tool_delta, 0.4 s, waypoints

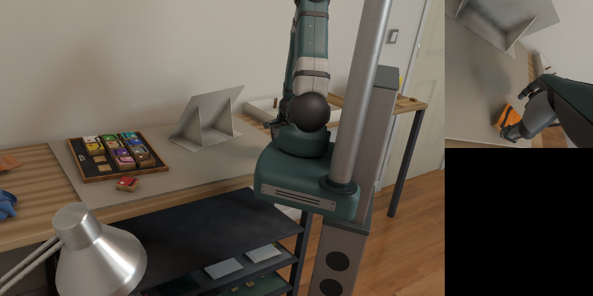R 261 641 1485, 15 99 7, -18 -4 98, 44, tips 15 6 125, 15 87 126, 7 43 74. Base. Camera 708, 3 41 91, 100 -8 0

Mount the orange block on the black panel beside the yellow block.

R479499504501499501499t500500500i500500500m500500499 B500500500
